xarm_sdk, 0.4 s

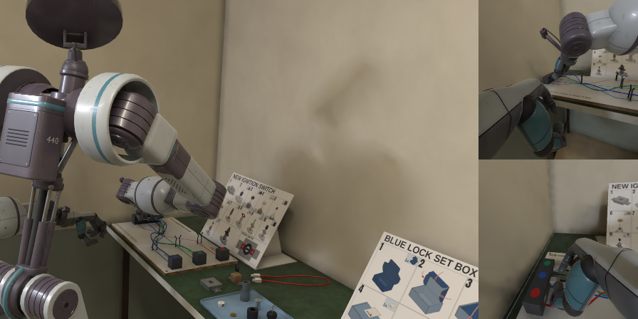R 741 204 841, 40 38 -83, 78 -62 9, 9, tips 24 37 134, 26 79 135, 9 54 93. L 467 248 811, 27 -50 -82, -96 -10 -26, 10, tips 24 -37 134, 26 -79 136, 9 -54 93. Base. Camera -975 -980 1481, 90 41 -17, 42 -91 6
right.set_servo_cartesian([740.9, 204.4, 840.9, 173.8, -33.2, 54.7])
right.set_gripper_position(65)
right.move_thumb(24.3, 37.3, 133.6)
right.move_index(26.3, 79.3, 135.4)
right.move_middle(8.5, 54.3, 92.8)
left.set_servo_cartesian([467.1, 248.0, 810.8, -162.6, -30.5, -93.2])
left.set_gripper_position(69)
left.move_thumb(24.1, -36.8, 133.7)
left.move_index(26.3, -79.3, 135.5)
left.move_middle(8.6, -54.3, 93.1)
base.move(0.0, 0.0, 0.0)

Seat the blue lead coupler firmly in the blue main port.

right.set_servo_cartesian([743.0, 208.0, 834.2, 173.9, -32.7, 55.0])
right.set_gripper_position(63)
right.move_thumb(24.4, 37.6, 133.1)
right.move_index(26.4, 79.4, 134.7)
right.move_middle(8.0, 54.0, 92.8)
left.move_thumb(23.5, -36.8, 133.2)
left.move_index(25.8, -79.1, 135.4)
left.move_middle(8.5, -54.3, 92.8)
base.move(-0.1, -0.1, 0.0)
